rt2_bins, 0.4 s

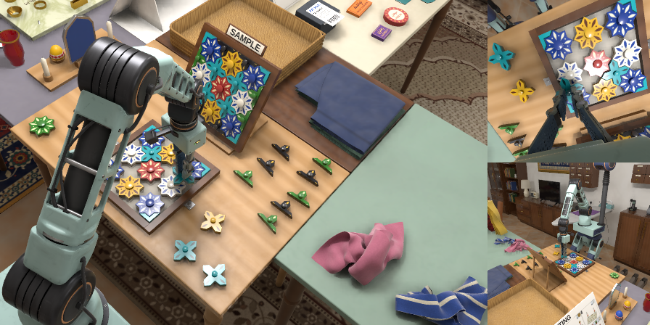R 481 144 81, -1 0 -100, 9 100 0, 13. Base. Camera -65 -393 1142, 50 33 -80, 65 -76 9

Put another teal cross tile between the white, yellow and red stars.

0 133 165 122 129 127 117 240 128 128 128
